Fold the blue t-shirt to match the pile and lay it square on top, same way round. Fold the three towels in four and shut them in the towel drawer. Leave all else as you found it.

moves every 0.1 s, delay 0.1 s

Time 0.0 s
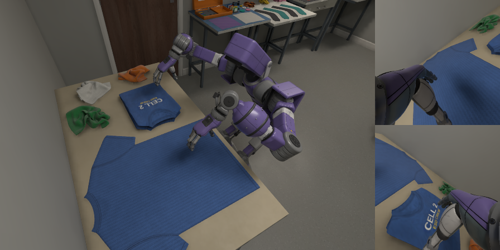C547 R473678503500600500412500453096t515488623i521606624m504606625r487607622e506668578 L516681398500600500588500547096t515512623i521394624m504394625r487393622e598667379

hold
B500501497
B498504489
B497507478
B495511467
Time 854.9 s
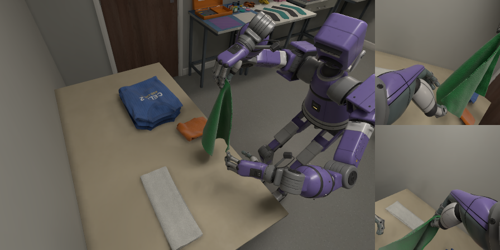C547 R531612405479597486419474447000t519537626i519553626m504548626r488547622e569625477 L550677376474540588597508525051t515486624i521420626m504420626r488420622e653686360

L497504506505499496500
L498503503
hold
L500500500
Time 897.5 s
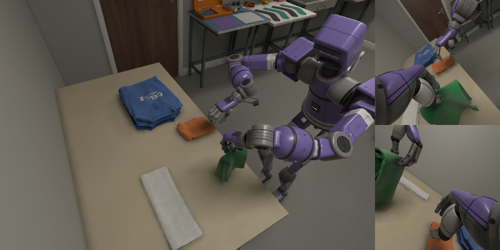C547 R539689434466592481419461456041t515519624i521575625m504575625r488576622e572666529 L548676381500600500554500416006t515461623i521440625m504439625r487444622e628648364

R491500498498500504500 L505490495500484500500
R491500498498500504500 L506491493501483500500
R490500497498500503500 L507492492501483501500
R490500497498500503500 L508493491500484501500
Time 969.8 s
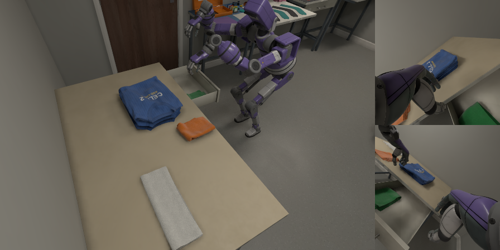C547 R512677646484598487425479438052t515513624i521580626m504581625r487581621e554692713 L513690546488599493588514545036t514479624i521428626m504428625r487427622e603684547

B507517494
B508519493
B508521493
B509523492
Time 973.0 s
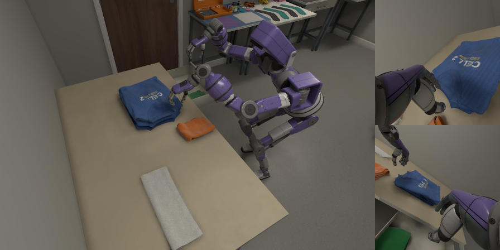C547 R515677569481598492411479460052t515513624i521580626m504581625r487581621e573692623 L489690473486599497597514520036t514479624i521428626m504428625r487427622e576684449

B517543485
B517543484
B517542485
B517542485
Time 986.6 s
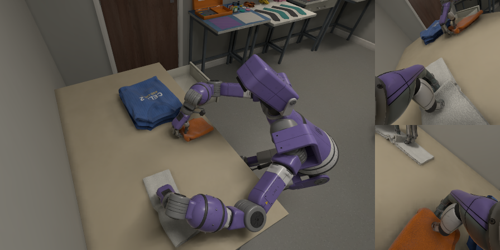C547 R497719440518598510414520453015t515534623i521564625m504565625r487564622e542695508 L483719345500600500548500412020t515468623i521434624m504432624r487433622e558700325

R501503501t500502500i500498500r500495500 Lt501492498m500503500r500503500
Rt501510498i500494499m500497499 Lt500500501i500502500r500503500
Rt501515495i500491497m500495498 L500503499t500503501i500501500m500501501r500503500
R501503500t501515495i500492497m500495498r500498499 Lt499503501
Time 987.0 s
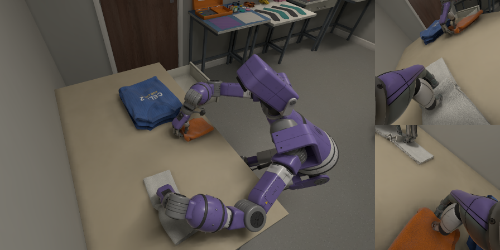C547 R497718440518598510414521453010t516536623i521560624m504563625r487561622e542695508 L483719346500600500548500412009t516461621i521438624m504435624r487437622e558700325

Rt501512496i500494498m500496499r500498499 Lt499504502i500500501r500501500
Rt501513495 L500504499t499508502i500498501m500500501r500498500
R500503500t502514495i500493498m500496499 Lt500502501i500499501r500502500
Rt502515495r500498500 Lt500494499i500503500m500502500
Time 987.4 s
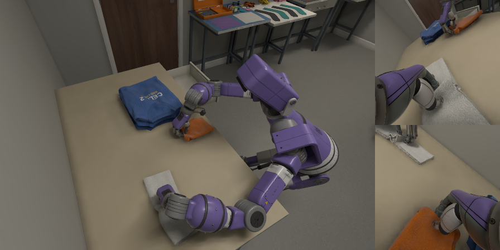C547 R497718440518598510414520453006t515539622i521559624m504561624r487559621e542695508 L483719345500600500548500412014t515466623i521437625m504435625r487437622e558700325

R501503501i499492498m500496499 Lt501486496i500507498m500504499
Rt502515494i499491497m500495498 Lt502483494i500509497m500506498r500502500
Rr500498500 L500504500i499509497r500502500
Rt502515494i500490497 Lt501487495
R501503501 Lt501487495r500502500
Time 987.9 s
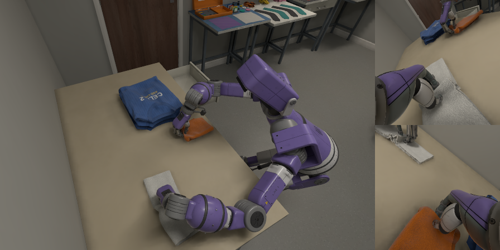C547 R498718440518598510414520453005t515540622i521559624m504560624r487557622e543695509 L483719345500600500548500412006t516460622i521440624m504438624r487440622e558700325

Lm501504499
R501503501
R501503501m501495498 Li500509497
Lt502486494m500504499
R501503501
R502503501
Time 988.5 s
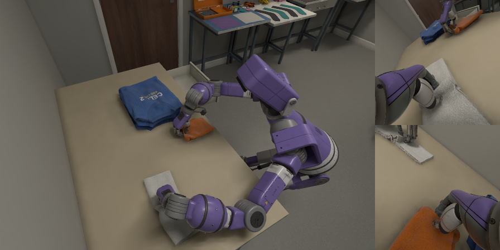C547 R498718441518598510414520453004t515540622i521559625m504560624r487557622e543695509 L483719345500600500548500412005t516460622i521440624m504439624r487441622e558700325

L500504500
Lr500502499
hold
Lm500504499
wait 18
L500503499
R500500501 L500501499
R500498501 L500499500
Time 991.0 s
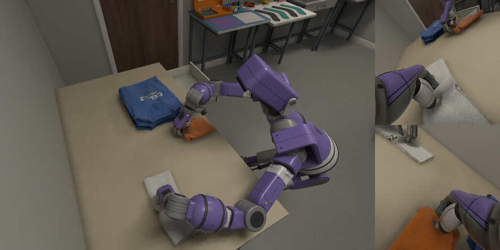C547 R499718441518598510414520453004t515540622i521560625m504559624r487557622e543695509 L483719345500600500548500412005t516459622i521440624m504440624r487442622e558700325

R500496500 L500497500
R501495500r500499500 L500495500
R500494500 L500494500
R500494500 L500494500
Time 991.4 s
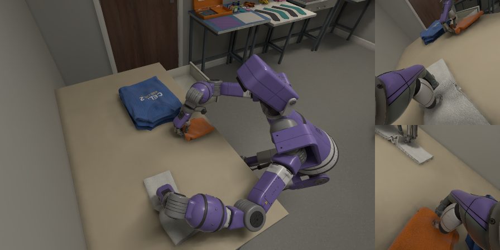C547 R499717441518598510414521453004t516540622i521559625m504559624r487556622e543694509 L483718345501600500548500412005t516459622i521440624m504440624r487442621e558700325

R500494500m500495499 L500494500
R500495500t502515494 L500495500
R500497500i499490496 L500497500
Rr500499500
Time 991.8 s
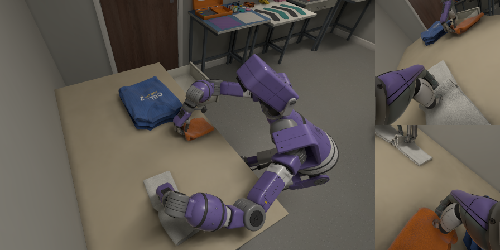C547 R499714441518598510414520453003t516541622i521559625m504558624r487556622e542693509 L483716345500600500548500412005t516459622i521440624m504440624r487442621e557699325

Ri499489496m500495498
hold
R500499500 L500499500
R501496500 L500495500i500510497
R501491501 L500491500
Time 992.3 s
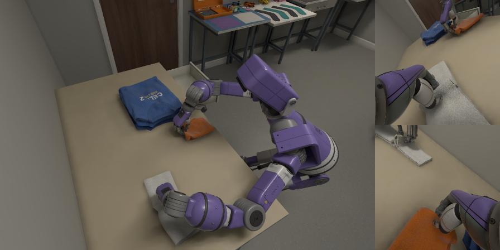C547 R499714441518598510414521453003t515541622i520559625m504558625r487555622e542693509 L483715345501600500548500412005t516459622i521440624m504440624r487442621e557698325

R502486501500500501500 L500486500
R502482501499500502500 L500482500t501485495m500504499
R503476501499500502500 L500476500
R504473502499501502500 L500472500t501485494m500505498r500501500
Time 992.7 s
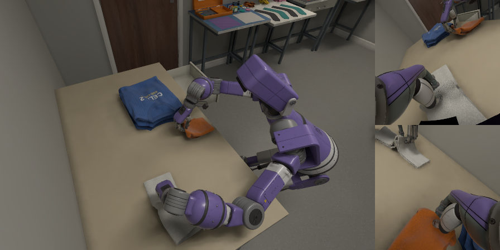C547 R499709441517598509414519453003t515541622i520559625m504558625r487555622e542690509 L483710345501600500548500412004t516459622i521440625m504440624r487442621e556696326

R504472502499500502500 L500471501500501501500t501485494i499511497m500506498r500502500
R503471502499500502500e498482500 L500471501
R502471501499500502500e499477503 L500472501i499512496e495480501
R502471501499499502500e501474505 L500473501t501484493m501506498e497478499
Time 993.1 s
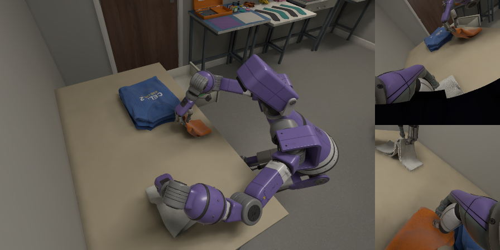C547 R501696442513599508413516453003t515541622i520559625m504558625r487555622e541684509 L483697346500600500547500412004t516459623i521440625m504440625r487444621e553690327

R502471501499497502500e501478503 L501473500r500501500e497478500
R502471502498495502500 L501473501e497480502
R501472502498494502500 L502474503e498479500
R501472502499494502500 L503474504e499479500
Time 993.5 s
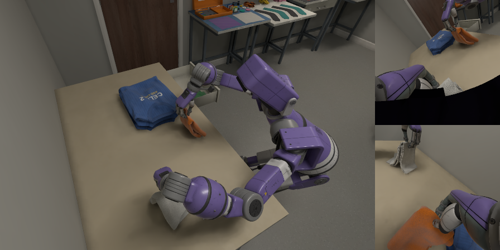C547 R501685442511599506415512449003t515541622i520559625m504558625r487555622e541675510 L484687346500600500547500412004t516459623i521440625m504441625r487445622e551681327

R501470502499494502500t502515494 L504473504e500478500
R502472502499494502500e503479502 L504475504
R501476502499495501500e504478503 L504479504e500484501
R500480501499496501500e503483501 L503483504e501487501
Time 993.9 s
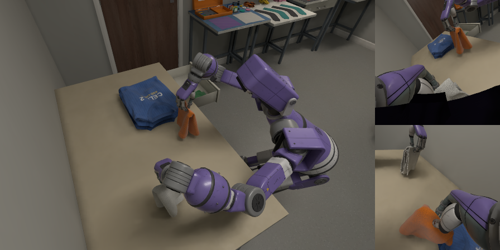C547 R502673443507600506420509441003t516541622i520559625m504558625r487555622e541669509 L485676348500600500547500412004t516459623i521440625m504441625r487445622e551673328

R499485501499497501500 L502487502e502489500
R500490501 L501492502e500493501
L501496501e499498501
R500498500
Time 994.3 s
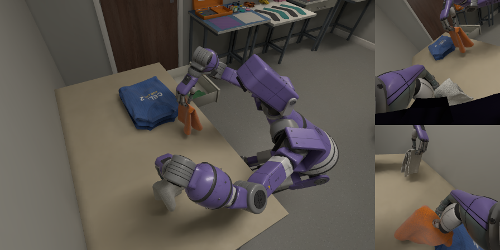C547 R502667444506600505422508438003t516541622i520559625m504558625r487555622e542664510 L486671349500600500547500412004t516459623i521440625m504441625r487445622e551668328

hold
hold
hold
hold
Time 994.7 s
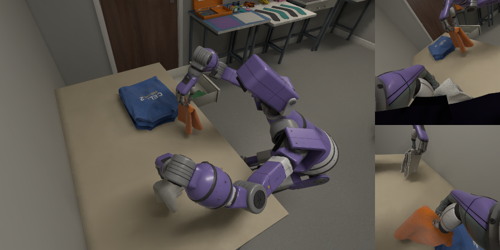C547 R502667444506600505421508439003t516541622i520559625m504558625r487555622e542663509 L486671349500600500547500412004t516459623i521440625m504441625r487445622e551668328

hold
hold
hold
hold
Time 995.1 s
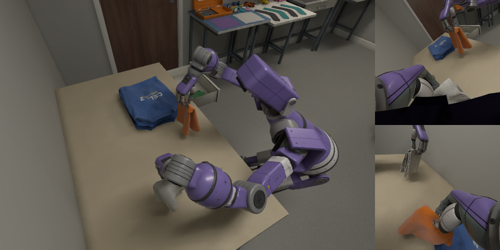C547 R502667444506600505421508439003t516541622i520559625m504558625r487555622e542663509 L486671349500600500547500412004t516459623i521440625m504441625r487445622e551668328

hold
hold
hold
hold
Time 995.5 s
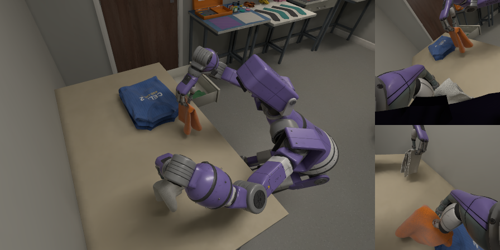C547 R502667444506600505421508439003t516541622i520559625m504558625r487555622e542663509 L486671349500600500547500412004t516459623i521440625m504441625r487445622e551668328

hold
hold
hold
hold
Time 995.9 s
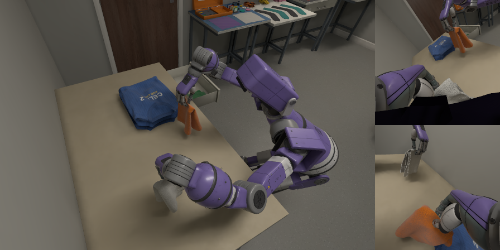C547 R502667444506600505421508439003t516541622i520559625m504558625r487555622e542663509 L486671349500600500547500412004t516459623i521440625m504441625r487445622e551668328

hold
hold
hold
hold
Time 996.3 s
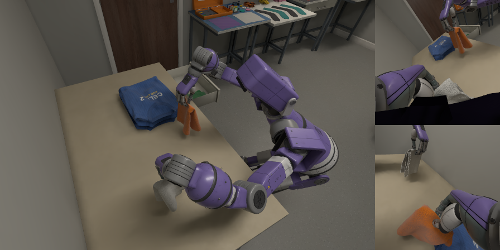C547 R502667444506600505421508439003t516541622i520559625m504558625r487555622e542663509 L486671349500600500547500412004t516459623i521440625m504441625r487445622e551668328

hold
hold
hold
hold
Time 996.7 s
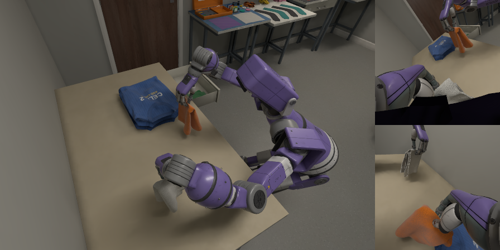C547 R502667444506600505421508439003t516541622i520559625m504558625r487555622e542663509 L486671349500600500547500412004t516459623i521440625m504441625r487445622e551668328

hold
hold
hold
hold
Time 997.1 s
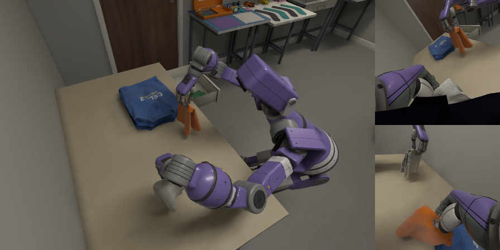C547 R502667444506600505421508439003t516541622i520559625m504558625r487555622e542663509 L486671349500600500547500412004t516459623i521440625m504441625r487445622e551668328

hold
hold
hold
hold
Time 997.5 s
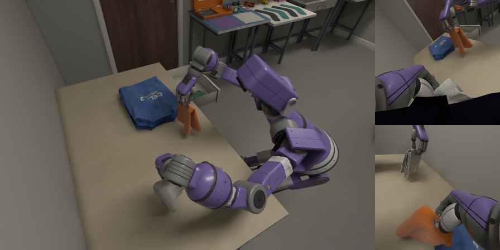C547 R502667444506600505421508439003t516541622i520559625m504558625r487555622e542663509 L486671349500600500547500412004t516459623i521440625m504441625r487445622e551668328

hold
hold
hold
hold
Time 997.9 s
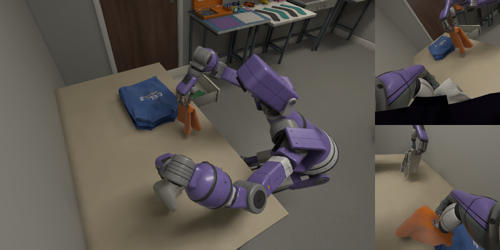C547 R502667444506600505421508439003t516541622i520559625m504558625r487555622e542663509 L486671349500600500547500412004t516459623i521440625m504441625r487445622e551668328

hold
hold
hold
hold
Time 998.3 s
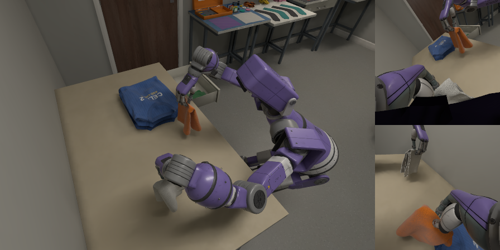C547 R502667444506600505421508439003t516541622i520559625m504558625r487555622e542663509 L486671349500600500547500412004t516459623i521440625m504441625r487445622e551668328

hold
hold
B498497502
B495492504
B492486507
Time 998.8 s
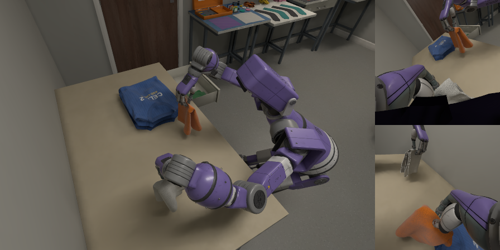C547 R502667444506600505422508438003t516541622i520559625m504558625r487555622e542663510 L486671349500600500547500412004t516459623i521440625m504441625r487445622e551668328

B489481508
B487477511
B484474513
B482470515
